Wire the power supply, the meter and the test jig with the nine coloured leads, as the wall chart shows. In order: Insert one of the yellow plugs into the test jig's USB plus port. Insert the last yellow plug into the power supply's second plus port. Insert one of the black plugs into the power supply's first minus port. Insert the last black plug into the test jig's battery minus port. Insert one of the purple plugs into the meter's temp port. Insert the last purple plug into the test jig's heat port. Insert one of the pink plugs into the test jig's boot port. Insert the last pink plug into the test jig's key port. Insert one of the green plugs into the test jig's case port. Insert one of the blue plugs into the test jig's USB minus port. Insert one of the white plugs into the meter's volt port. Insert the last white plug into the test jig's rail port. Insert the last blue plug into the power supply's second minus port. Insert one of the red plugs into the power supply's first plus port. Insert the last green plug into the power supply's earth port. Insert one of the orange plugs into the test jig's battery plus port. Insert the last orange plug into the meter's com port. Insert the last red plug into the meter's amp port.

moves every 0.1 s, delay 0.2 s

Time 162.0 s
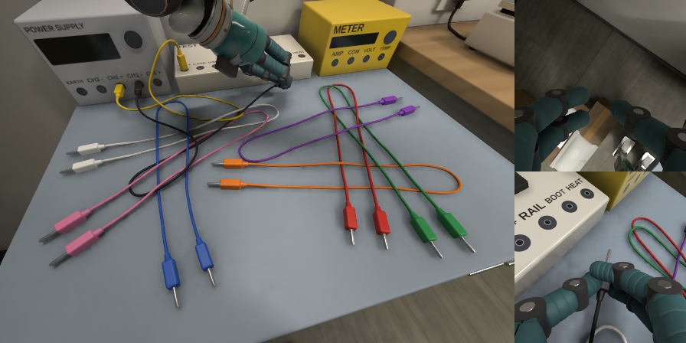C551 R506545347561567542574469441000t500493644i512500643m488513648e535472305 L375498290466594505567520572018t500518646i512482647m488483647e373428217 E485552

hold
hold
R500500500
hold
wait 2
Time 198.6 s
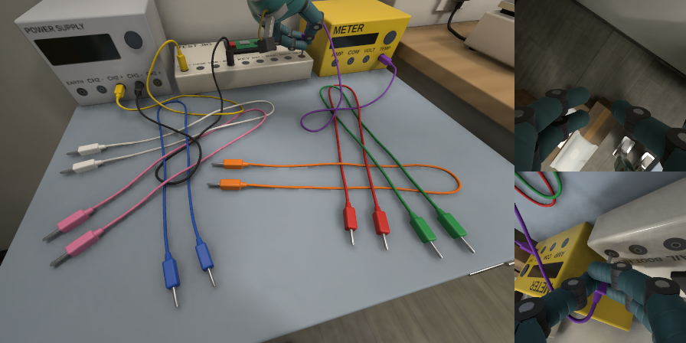C551 R519537367554567551417534544000t500491645i512498643m488511647e544458309 L375498290466594505567520572018t500518646i512482647m488483647e373428217 E485552

Rt500515493i500496498m500479490
Rt500518490i500494496m500477488
Rt500521488i500492494m500474486
R501503500t500527483i500489493m500474487
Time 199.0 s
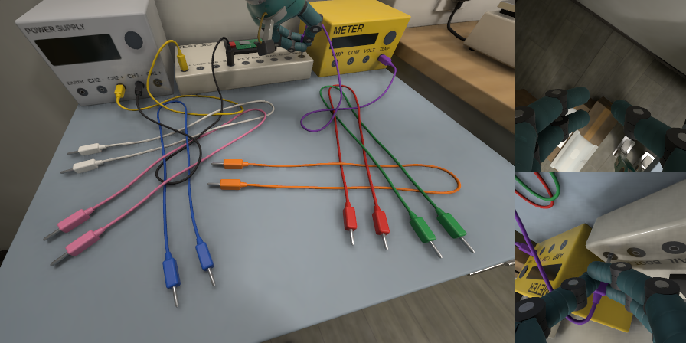C551 R518537367555567551417534544000t500491645i512497642m488511647e544459309 L375498290466594505567520572018t500518646i512482647m488483647e373428217 E485552

R501505500t500529480i500487492m500471485
R501508500
R501509500
R501509500t500527482
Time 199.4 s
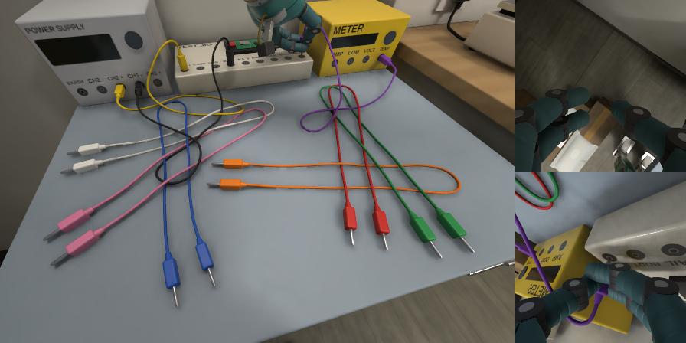C551 R518538367554567551417534544000t500493643i512496641m488512647e544459309 L375498290466594505567520572018t500518646i512482647m488483647e373428217 E485552

R501511500
R501512500
R501513499
R501514499
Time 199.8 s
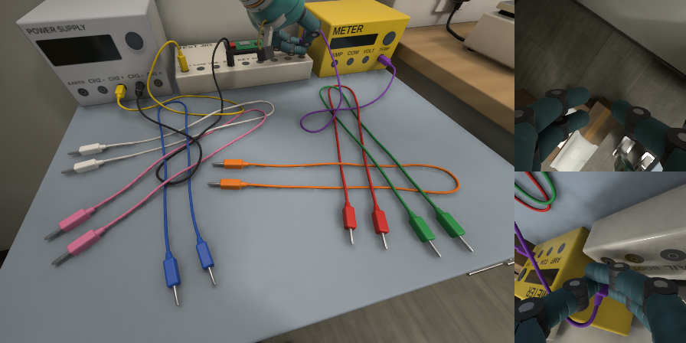C551 R518539367555566552417534545000t500494643i512495641m488512647e543461309 L375498290466594506567520572018t500518646i512482647m488483647e373429217 E485552

hold
R501513500
R501513500
hold
